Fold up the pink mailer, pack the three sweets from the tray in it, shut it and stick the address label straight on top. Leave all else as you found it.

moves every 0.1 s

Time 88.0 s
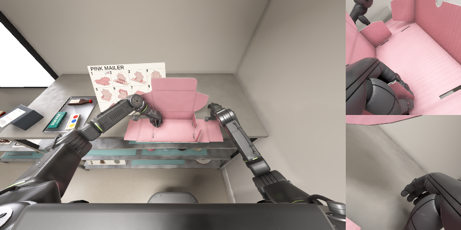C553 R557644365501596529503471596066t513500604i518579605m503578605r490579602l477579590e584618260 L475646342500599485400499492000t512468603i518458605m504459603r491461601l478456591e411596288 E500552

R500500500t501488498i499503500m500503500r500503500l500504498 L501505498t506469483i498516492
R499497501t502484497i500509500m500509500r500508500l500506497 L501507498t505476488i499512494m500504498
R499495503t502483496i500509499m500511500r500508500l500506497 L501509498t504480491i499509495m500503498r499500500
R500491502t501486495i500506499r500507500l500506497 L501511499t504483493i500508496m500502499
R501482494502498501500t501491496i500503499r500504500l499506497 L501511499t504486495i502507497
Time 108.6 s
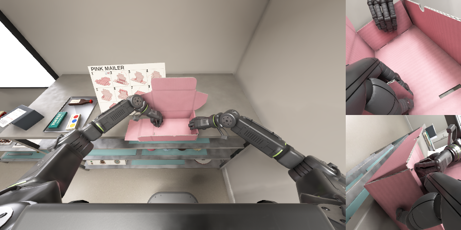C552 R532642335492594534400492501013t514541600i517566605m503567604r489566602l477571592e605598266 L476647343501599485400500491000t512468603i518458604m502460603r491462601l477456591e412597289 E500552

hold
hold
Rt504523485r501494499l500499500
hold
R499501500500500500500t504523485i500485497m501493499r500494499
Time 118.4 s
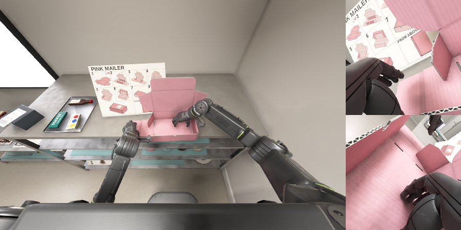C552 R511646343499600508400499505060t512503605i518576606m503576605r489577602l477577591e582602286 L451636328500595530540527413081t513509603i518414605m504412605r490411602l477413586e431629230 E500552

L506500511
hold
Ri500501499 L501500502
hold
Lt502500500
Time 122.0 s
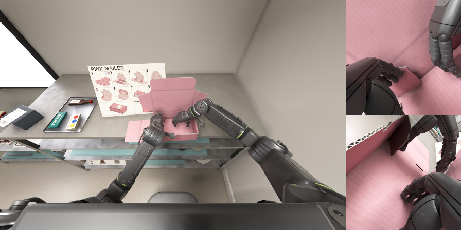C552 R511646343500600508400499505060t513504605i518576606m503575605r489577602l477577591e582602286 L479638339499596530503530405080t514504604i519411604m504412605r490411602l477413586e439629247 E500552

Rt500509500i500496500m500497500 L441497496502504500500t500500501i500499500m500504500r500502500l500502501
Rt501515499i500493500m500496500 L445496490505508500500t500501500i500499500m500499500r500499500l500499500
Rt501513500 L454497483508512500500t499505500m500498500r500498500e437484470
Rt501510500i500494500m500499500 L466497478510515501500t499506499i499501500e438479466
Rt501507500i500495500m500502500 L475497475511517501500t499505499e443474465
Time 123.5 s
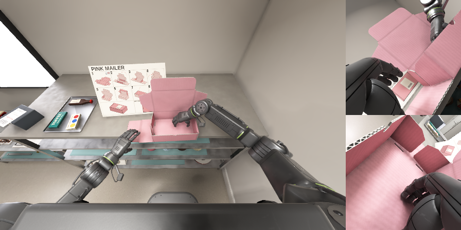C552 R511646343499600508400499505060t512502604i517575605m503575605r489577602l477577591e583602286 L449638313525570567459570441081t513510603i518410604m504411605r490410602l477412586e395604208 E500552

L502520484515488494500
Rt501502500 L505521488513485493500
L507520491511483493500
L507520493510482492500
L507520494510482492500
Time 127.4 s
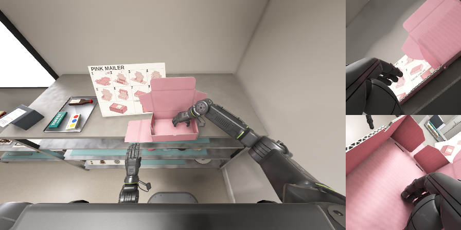C552 R511646343499600508400499505060t512503604i517576605m503575605r489577602l477577591e582602286 L453653306498540592501592460081t513510603i518411604m504411605r490410602l477412586e454618194 E500552

L507530505510498500500e491517529
L508538510514498500500e486523543
L505537516514499501500e484524552
L502528524511500501500e485521552
L499519530508502501500
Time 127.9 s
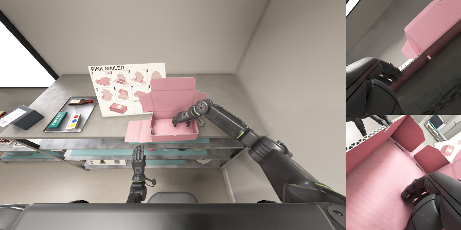C552 R511646343499600508400499505060t512503604i517576605m503575605r489577602l477577591e582602286 L456665311496522597501598478081t513510603i518411604m504411605r490410602l477412586e449626211 E500552

L497510534505504500500
L497504534503505500500
L498495525502504500500
L498487513500503500500t500498501i500503501m500503500r500503500l500502501
L498479505499507500500e483497486
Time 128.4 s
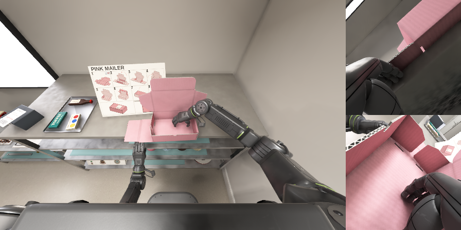C552 R511646343499600508400499505060t512503604i517576605m503575605r489577602l477577591e582602286 L455664322502518598500598482081t513510603i518412604m504412605r490412602l477413586e446629223 E500552

L498475502497512500500t500495501i500506501e467495481
L499471501496516500500i500503501r500504500l500502501e455492481
L502469501494518501500t500491502i500507501m500502500r500507500l500505503
L506468501492519501500t500479503i500512502m500505500r500506500
L508468501491519502500t500476503i500514502m500506500r500504500l500504502
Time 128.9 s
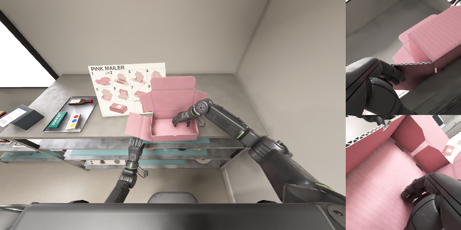C552 R511646343499600508400499505060t512503604i517576605m503575605r489577602l477577591e582602286 L456652322524525594494597475061t513494607i518424606m504419606r490419602l477418589e430626216 E500552

L509467502490516503500t501468499i500517500m500509500r500502500
L510467501490512502500t502470494i500516498m500509499
L510471500490506498500t502477492i500513497m500508499
L510477498489500492500t499517499i500496499m500508500r500513500l500512502
L509482498488496488500t498530502i500484500m499500500r500507500l500506502
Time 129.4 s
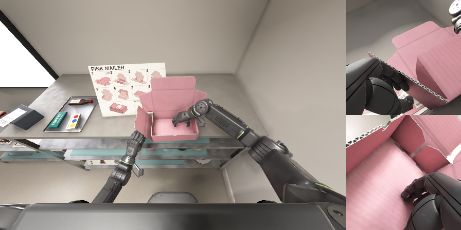C552 R511646343499600508400499505060t512502604i517575605m503575605r489577602l477577591e582602286 L460641321535538585494592461024t514472604i517440605m504431605r490427602l477426591e420621211 E500552

L509485498487494486500t498534502i501475499m500492500r500499500l500498500
L508486498487493485500t499521500i501476498m500490500r500492500l500492498
L508486498488493484500i501481497
L509488498489492483500i501488498
L510490499491492482500i501494499
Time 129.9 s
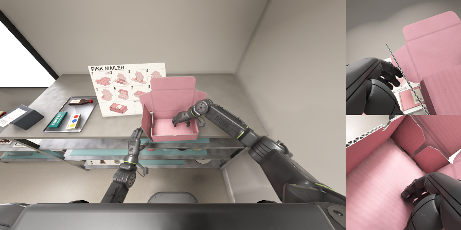C552 R511646343499600508400499505060t512502604i517575605m503575605r489577602l477577591e582602286 L464635320537545581519582446071t512500605i517411603m503422605r490421602l477420590e431621203 E500552

L510493499493492482500i501499500
L511495500495492481500i501503501
L511497501498491481500i501505502
L512498502500491482500i501506502
L510495503502494488500i501506502e520500501
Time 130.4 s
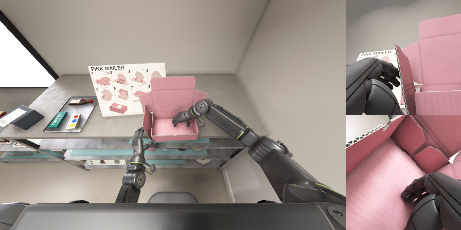C552 R511646343499600508400499505060t512503604i517576605m503575605r489577602l477577591e582602286 L468633320538539584546571447070t512500605i518415604m503422605r490421602l477420590e448621200 E500552

L509490504505498496500i501507501e502502504
L507486505507502505500i501507501e485504507
L506485505507505511500i501505500e477505508
L506487504506508515500t501495501i500502501m500501500r500505500l500502501
L506490504504510518500t501490501i500502501m500502500l500504502
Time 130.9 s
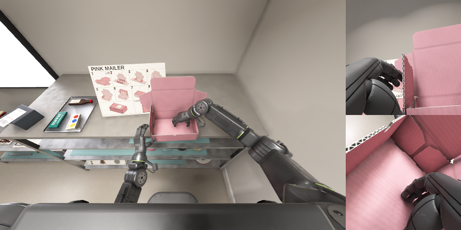C552 R511646343499600508400499505060t512503604i517576605m503575605r489577602l477577591e582602286 L471627321539535585536579451067t512502605i518422606m503422605r490423602l477421590e444622202 E500552

L506492503503511519500t501490501
L506494503502510518500i500501500
L505496503501507513500m500501500
Ll500501500
L502499502m500501500r500501500
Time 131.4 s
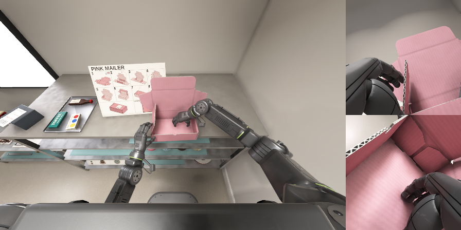C552 R511646343499600508400499505060t512503604i517575605m503575605r489577602l477577591e582602286 L473626321540541582515585450063t513500605i517424606m503424605r490426602l477425591e435623205 E500552

Lt500492500i501500500
hold
Ll500501500
L502500503499502503500t500496501i501499500
L504500504498506508500t500497501i501498500
L506501504496510513500t500498500m500499500
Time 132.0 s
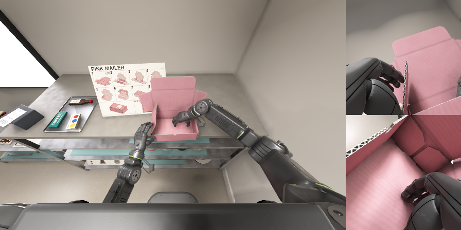C552 R511646344499600508400499505060t512503604i517576605m503575605r489577602l477577591e582602286 L474625322541545580508585448063t513499605i517423606m503424605r490426602l477426591e433623206 E500552

L507502505495511516500t500498500
L507503505493512517500t500495500i501500500m500500499
L507503505492511516500t500496500
L507503506489510513500t500498500i501499499
L506504507485508510500m500499500
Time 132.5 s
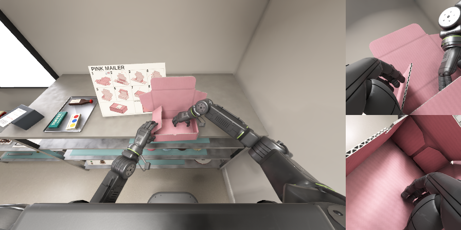C552 R511646344499600508400499505060t512502604i517575605m503575605r489577602l477577591e582602286 L476626322541560569484579441061t513498605i517423606m503424604r490426602l477426591e423623212 E500552

L505505507482507508500t499500500i501498500m500499501
L504506507480506507500
L503506507479505507500
L503506507479504506500t500501500
L503507507479502507500t500499500i500502500m500501500r500502500l500501500
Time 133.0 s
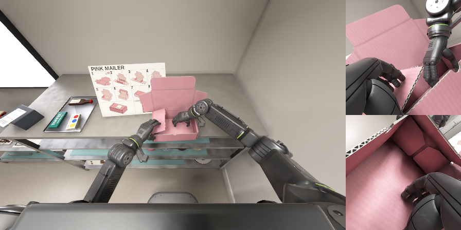C552 R511646343499600508400499505060t512503604i517576605m503575605r489577602l477577591e582602286 L477629324539581544470556423064t513498604i518421606m504423605r490427602l477426591e422625222 E500552

L502509507479499507500t500501500m500499500r500494500l500495499
L501511506480497508500l500494499
L501513506480496508500t500502500m499499500l500497499
L501515506480498509500i500499500m499499500l500499499
L501519506481500509500
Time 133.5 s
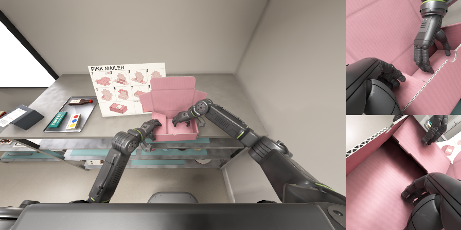C552 R511646344499600508400499505060t512503604i517576605m503575605r489577602l477577591e582602286 L478634325528594520468529410066t513500604i518422606m503421605r491418601l478423591e427628233 E500552

L500518505485504509500r498503501l500498499
L499516504491510510500l497498499
L497511503497515510500r498505501
L496507502500518510500r498505501l495499500
L495505502502519509500l494499500
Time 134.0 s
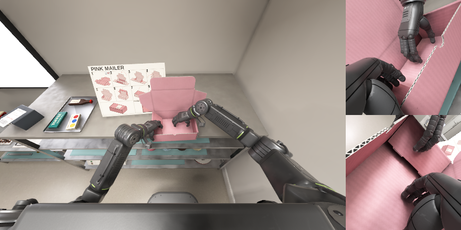C552 R511646343499600508400499505060t512503604i517576605m503575605r489577602l477577591e582602286 L477637326515598510449517415067t513500604i518421606m503421605r489420602l480420590e424627243 E500552

L495504502502519509500l494499500
L495503503503520509500r499504500l494499500e470485521
L495503504504520509500r500504500e468482522
L495502506505520508500t496498500
L495502507505520508500t493498500l501500500
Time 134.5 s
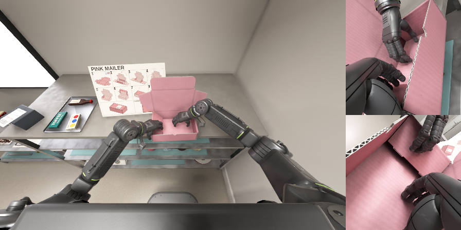C552 R511646343499600508400499505060t512503604i517576605m503575605r489577602l477577591e582602286 L475638327505599514426513434068t514501604i518421606m503421605r489422602l474419590e413621250 E500552

L495502508506521507500t495497500l503501500
L496502508506521507500t499499500r500501500
L496502508506521506500t501500500
L496502509506520506500r500500501
L497502509507520506500r500499501
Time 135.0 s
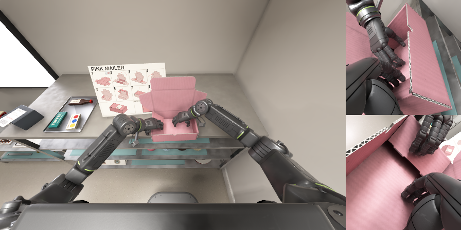C552 R511646343499600508400499505060t512503604i517576605m503575605r489577602l477577591e582602286 L473638330501598522409509460066t512500604i518421606m503421605r490422602l477420590e406616257 E500552

L498502509507520507500l500501500
L498502508507520507500m500501500
L498502509507520507500r500499500l500501501
L499502507506516506500i500501500
L499502505504510504500r500499499
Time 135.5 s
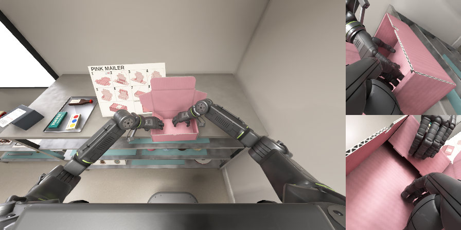C552 R511646343499600508400499505060t512503604i517576605m503575605r489577602l477577591e582602286 L473639333499595531401503487067t512500604i518420605m503421605r490421603l477421590e404611263 E500552

Li500502500l500499500
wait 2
Li499503500
Lt500497500i499502500m500503500r500504500l500503501
Lt500494500m500505500r500506500l500505501
Lm500505500l500505501
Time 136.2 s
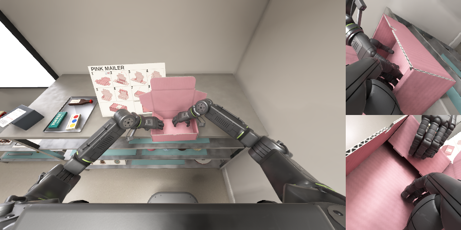C552 R511646343499600508400499505060t512503604i517576605m503575605r489577602l477577591e582602286 L473639333498595532401502489063t512497604i517420605m503423605r490424602l477425592e403611264 E500552

Lt500495500m500500501r500506500l500504500
Lt500495500m500499500r500505500l499501499
Lt500495500r500505500l499499499
Lt500495500i500501501r500505500l499498498
Lt500495500r500500501
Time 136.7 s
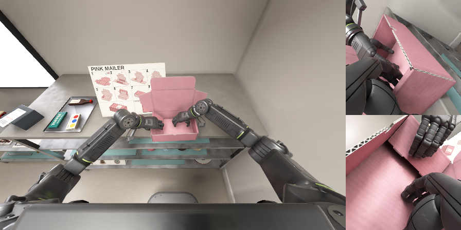C552 R511646343499600508400499505060t512503604i517576605m503575605r489577602l477577591e582602286 L473639333498595532401502489056t513490604i517420605m503423605r490430602l478431593e403611264 E500552

Lt500496500r500499500
Lt500496500i501500500l500502499
Lt500497500i500499500l500505500
Lt500497500l500506500
Lt500497500l500506500
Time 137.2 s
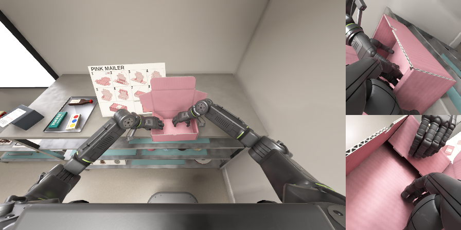C552 R511646343499600508400499505060t512503604i517576605m503575605r489577602l477577591e582602286 L473639333498595532401502489052t513485604i518419605m503422605r490429602l477434591e403611264 E500552

Ll500506500
Lt500497500l500505500
Ll500505500
Lt500498500l500505500
Lt500498500l500505500
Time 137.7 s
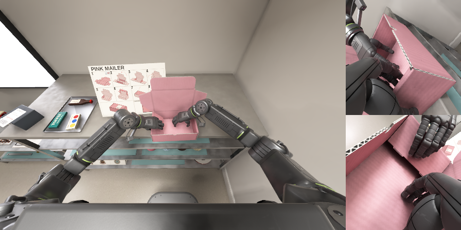C552 R511646343499600508400499505060t512503604i517576605m503575605r489577602l477577591e582602286 L473639333498595532401502489048t513481604i517419605m503422605r490429602l477442591e403611264 E500552

Lt500498500l499500500
Lt500497500l500499500
hold
Lt500497500
Lt500496499i500503500m500502500r500497500l499492501
Lt500495498i500504500m500503500l500482500
Lt500494498i500505500r500498500l500485500
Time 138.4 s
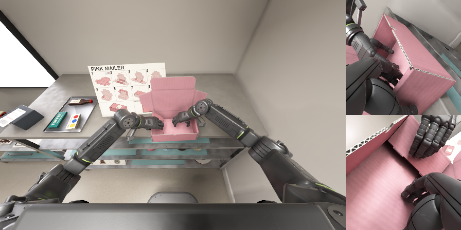C552 R511646343499600508400499505060t512503604i517576605m503575605r489577602l477577591e582602286 L473639333498595532401502489045t513478604i517419605m503423605r489428602l477438592e403611264 E500552

L499502501500500499500t500494499i500505501m500503500r500501500
L498502501t501493499m500503500
L496503501501501498500t501492498i500505501m500504500
L496504501501501497500t501491498
L495504501i500506501m500504500
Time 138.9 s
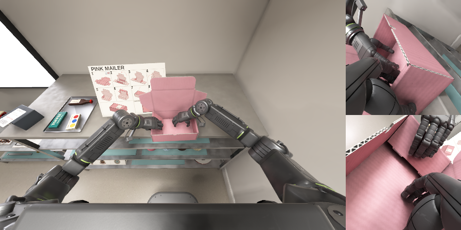C552 R511646343499600508400499505060t512503604i517576605m503575605r489577602l477577591e582602286 L472640333501594533401504490038t513474603i518422606m503425605r490428602l477425592e402611263 E500552

L495504502501501497500t501493498i500507500m500504499
L495504502t501493498i500507500m500505499r500501500
L496504502501501497500t501493498i500508500m500506500r500502500
L496504501t500493498i499508500m500506500r500503500
L497504501t500492498i499508500m500506500
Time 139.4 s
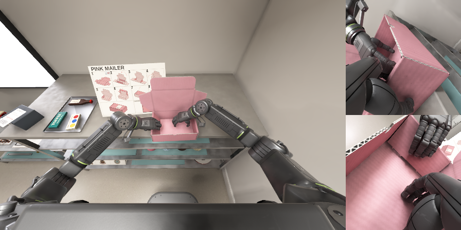C552 R511646343499600508400499505060t512503604i517576605m503575605r489577602l477577591e582602286 L470641334504594534401508491028t514468602i518427606m503428605r490429602l477425592e401610261 E500552

L497504501t500492498i499508500m500506499r500503500
L498503501t501492498i500507499m500506499r500503500
L498503501t501492498i500508499m500507499r500503500
L498504501t502491497i500510499m500508499r500503500
Lt502489496i500511499m500510498r500504500
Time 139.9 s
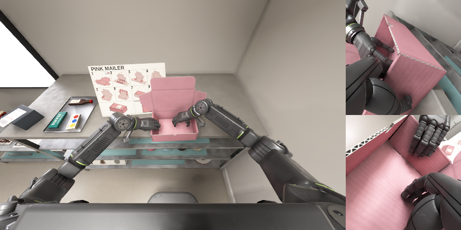C552 R511646343499600508400499505060t512503604i517576605m503575605r489577602l477577591e582602286 L469642334505594534401509491021t513464601i517430606m503431605r489432602l477425592e400610260 E500552

Lt502488495i500512498
Lt502487495i500513498m501510498
Lt502486494i500513498m501511498r500504499
Lt502485494i500514498
Lt503484493m500512498r500505499l500501500
Lt503483492i500515497m500512497
Lt503482491i500516497m500513497
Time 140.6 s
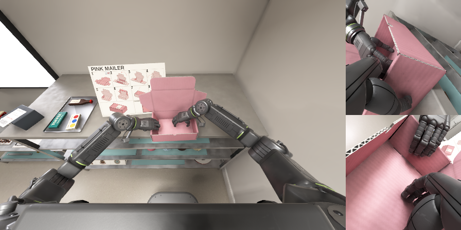C552 R511646343499600508400499505060t512503604i517576605m503575605r489577602l477577591e582602286 L469642334506594535401509491019t513463602i518432605m503432605r489433602l477427592e400610260 E500552

hold
Lt503480490i499517497l500501500
hold
Lt504479489i500518497m501514497l500501500
Lt504478488i500519496m501514496r501505500l500501500
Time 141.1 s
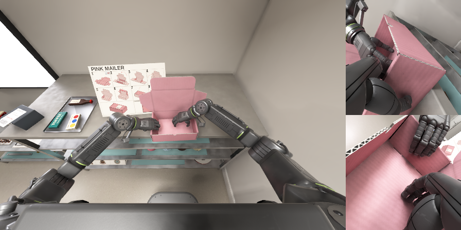C552 R511646343499600508400499505060t512503604i517576605m503575605r489577602l477577591e582602286 L469642334506594535401509491018t513463602i517432605m503433605r489433602l477428592e400610260 E500552

hold
hold
L498503501r500506499l500501500
hold
L497504501
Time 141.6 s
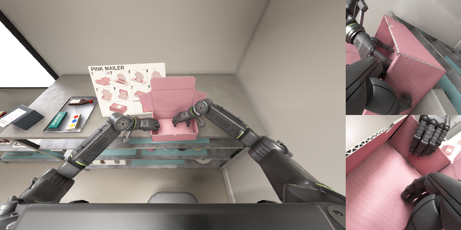C552 R511646343499600508400499505060t512503604i517576605m503575605r489577602l477577591e582602286 L469642334506594535401509491018t513462602i517432605m504433605r489434602l477429592e400610260 E500552

hold
hold
hold
hold
Lt503479489i500519496m500514496l500501500
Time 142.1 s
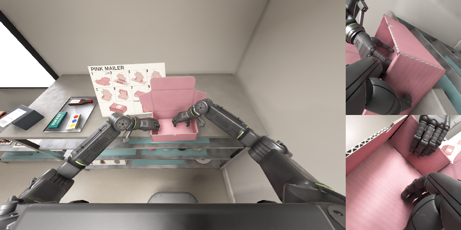C552 R511646343499600508400499505060t512503604i517576605m503575605r489577602l477577591e582602286 L468642334506594535401509492017t513462602i517432605m504433604r489433602l477429592e400610260 E500552

hold
hold
hold
hold
Lt503481491i499518497m500514497r501506499l500501500
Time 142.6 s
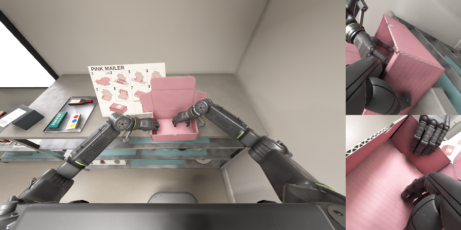C552 R511646343499600508400499505060t512503604i517576605m503575605r489577602l477577591e582602286 L468642334506594535401509491013t513460601i518435605m503435604r489435602l477430592e400610260 E500552

hold
hold
L499503501t503479489i500517496m501513497r500505499l499501500
L498503501
Lt503480489i500515495m501512496r500505499
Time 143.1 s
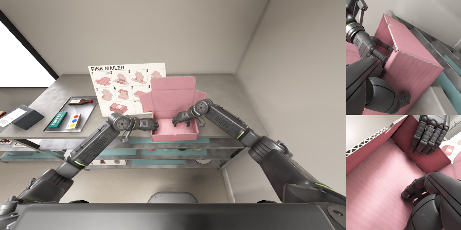C552 R511646343499600508400499505060t512503604i517576605m503575605r489577602l477577591e582602286 L468642334505594535401509491004t513457601i517441604m503440604r490438601l477432592e400610260 E500552

hold
Li500514495m500512496r500505499l500501500
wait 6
L500506500t502487494i500510497m501508498l500501500
L500509500t501491496i500507498m501506498r500503500
L500513500t501494498i500505499
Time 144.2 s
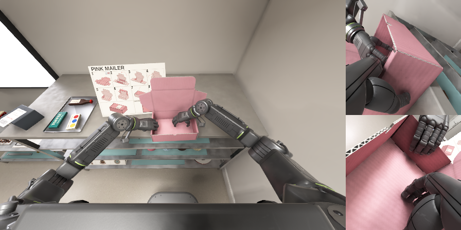C552 R511646343499600508400499505060t512503604i517576605m503575605r489577602l477577591e582602286 L468642334506594535401509491005t513458601i517441604m503440604r489439601l477434592e400610260 E500552

L500516501t501496499i500503500r500502500
L500516501t502497499i501502500m500505499
L499513501i500501500m500504500
L499514501t502493497m500501501r500500501
L499515501i500500501
